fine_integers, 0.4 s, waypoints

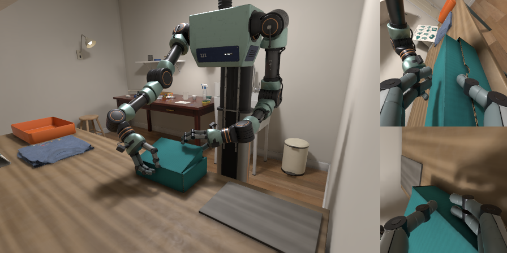R 576 0 871, -7 75 -66, 27 -62 -73, 20, tips 0 -19 146, 12 18 146, -12 19 147. L 415 33 915, 47 -85 -26, -52 -3 -85, 40, tips 0 30 145, 12 -27 146, -12 -27 146. Base. Camera 1030 514 1230, -76 -58 -29, -60 80 -2
57593,-23,87094,-22656,-3464,-625,2038,0,-1888,14552,1152,1797,14621,-1152,1924,14695,41547,3267,91523,-11847,21827,-19095,3951,0,3005,14547,1151,-2650,14645,-1151,-2661,14640,0,0,0

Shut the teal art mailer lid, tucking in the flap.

57445,58,86965,-22644,-3433,-557,1910,0,-1948,14500,1151,1791,14597,-1152,1643,14590,41593,3146,91162,-11520,21691,-19191,3901,0,2920,14655,1152,-2771,14657,-1152,-2774,14638,0,0,1
